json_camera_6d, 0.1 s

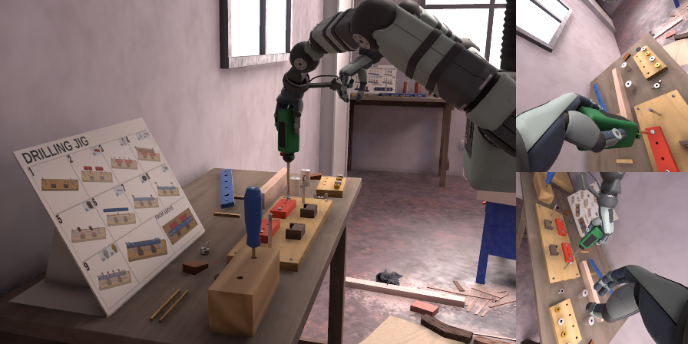R 259 -204 1480, 0 97 23, -97 6 -23, 22, tips 13 22 105, 20 57 106, 6 56 106, -8 34 55. L 79 -108 1350, -10 98 19, 23 20 -95, 33, tips 24 -16 104, 15 -64 106, 3 -60 106, -11 -55 102. Base. Camera 432, 0 -97 -23
{"right": {"position": [0.259, -0.204, 1.480], "rotation": [0.242, 0.223, -0.944, -0.970, 0.060, -0.234], "gripper": 0.022, "thumb": [0.013, 0.022, 0.105], "index": [0.020, 0.057, 0.106], "middle": [0.006, 0.056, 0.106], "ring": [-0.008, 0.034, 0.055]}, "left": {"position": [0.079, -0.108, 1.350], "rotation": [0.967, 0.053, 0.248, 0.232, 0.205, -0.951], "gripper": 0.033, "thumb": [0.024, -0.016, 0.104], "index": [0.015, -0.064, 0.106], "middle": [0.003, -0.060, 0.106], "ring": [-0.011, -0.055, 0.102]}, "base": [0.000, 0.000, 0.000]}

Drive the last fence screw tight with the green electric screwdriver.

{"right": {"position": [0.260, -0.205, 1.480], "rotation": [0.242, 0.224, -0.944, -0.970, 0.060, -0.234], "gripper": 0.021, "thumb": [0.013, 0.022, 0.105], "index": [0.020, 0.056, 0.106], "middle": [0.006, 0.056, 0.106], "ring": [-0.008, 0.034, 0.055]}, "left": {"position": [0.078, -0.109, 1.351], "rotation": [0.967, 0.061, 0.249, 0.232, 0.206, -0.951], "gripper": 0.018, "thumb": [0.019, -0.053, 0.089], "index": [0.017, -0.036, 0.097], "middle": [0.004, -0.050, 0.102], "ring": [-0.010, -0.050, 0.100]}, "base": [0.000, 0.000, 0.000]}
